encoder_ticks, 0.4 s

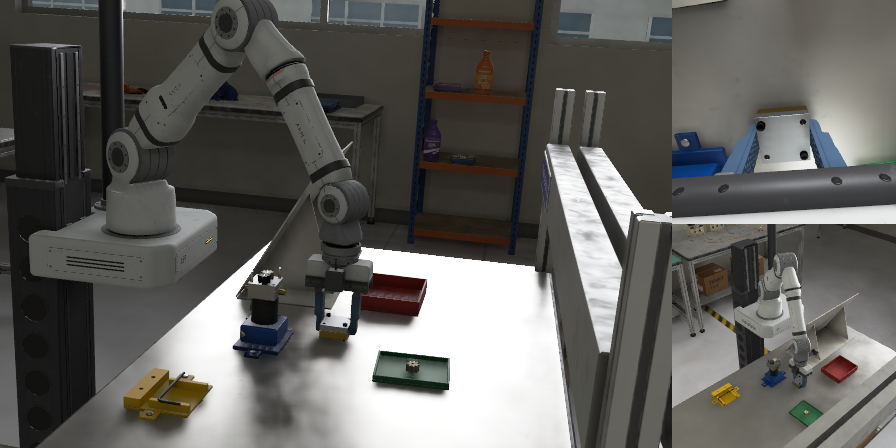R joints 26 41 105 0 34 65, 536 -236 820, 1 0 -100, 100 -3 1, 50. Torso joints 479. Base. Camera 761 -1538 1349, -17 95 -25, 98 19 5
2349,2511,3242,2049,2435,2786,50,479,0,0,2048

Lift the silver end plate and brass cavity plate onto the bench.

2349,2515,3244,2049,2430,2787,40,479,0,0,2048
